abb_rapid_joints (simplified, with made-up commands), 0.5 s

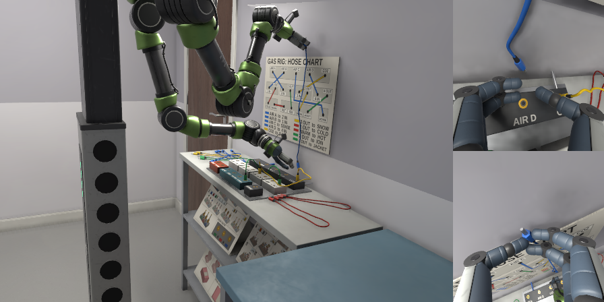R joints -33 38 114 -2 -73 122, 676 72 1413, 88 -11 -47, -25 -93 -27, 0, tips 0 -8 129, 12 13 132, -12 2 129. L joints -5 8 78 66 -61 48, 643 52 917, 67 -29 -68, -21 -96 19, 19, tips 0 19 129, 12 -18 131, -12 -18 131. Torso joints 744. Base. Camera -215 -1118 1334, 41 88 -24, 91 -42 3
T_ROB_R: MoveAbsJ [-33.5,37.8,114.5,-1.9,-72.8,121.8], v10, fine, tool0;
T_ROB_R: g_MoveTo 0.0;
T_ROB_R: Set_thumb [0.0,-8.2,129.2];
T_ROB_R: Set_index [11.5,12.8,132.0];
T_ROB_R: Set_middle [-11.5,2.5,128.8];
T_ROB_L: MoveAbsJ [-5.0,7.9,77.9,65.6,-61.5,47.8], v10, fine, tool0;
T_ROB_L: g_MoveTo 19.1;
T_ROB_L: Set_thumb [0.0,18.5,129.3];
T_ROB_L: Set_index [11.5,-17.7,130.6];
T_ROB_L: Set_middle [-11.5,-17.7,130.5];
Set_torso [744.4];
Set_base [0.0,0.0,0.0];

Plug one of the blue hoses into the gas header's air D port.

T_ROB_R: g_MoveTo 0.6;
T_ROB_R: Set_thumb [0.0,-4.4,128.0];
T_ROB_R: Set_index [11.5,2.8,126.1];
T_ROB_R: Set_middle [-11.5,2.4,128.9];
T_ROB_L: MoveAbsJ [-3.1,8.4,74.1,80.9,-54.0,55.3], v150, fine, tool0;
T_ROB_L: Set_thumb [0.0,19.1,129.3];
T_ROB_L: Set_index [11.5,-17.8,130.5];
T_ROB_L: Set_middle [-11.5,-17.9,130.5];
Set_base [0.0,-0.1,0.0];
